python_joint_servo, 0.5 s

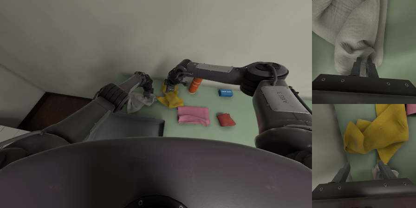R joints 77 26 -105 77 -46 -19 52, 604 -89 147, 38 12 -92, -92 13 -36, 75. L joints 56 -10 -35 4 -39 -50 -38, 589 63 25, 0 0 -100, 99 -14 0, 16. Torso joints 871. Base. Head 0 62. Camera 120 -2 782, 47 0 -88, 0 -100 0
right.servo_j([1.344, 0.450, -1.837, 1.336, -0.807, -0.330, 0.915])
right.gripper.move(0.075)
left.servo_j([0.977, -0.171, -0.619, 0.072, -0.672, -0.875, -0.663])
left.gripper.move(0.016)
torso.move(0.871)
base.move(0.000, 0.000, 0.000)
head.move(0.001, 1.082)

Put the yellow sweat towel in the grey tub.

right.servo_j([1.213, 0.385, -1.797, 1.089, -0.768, 0.040, 0.777])
left.servo_j([0.968, -0.168, -0.605, 0.073, -0.653, -0.879, -0.685])
left.gripper.move(0.015)
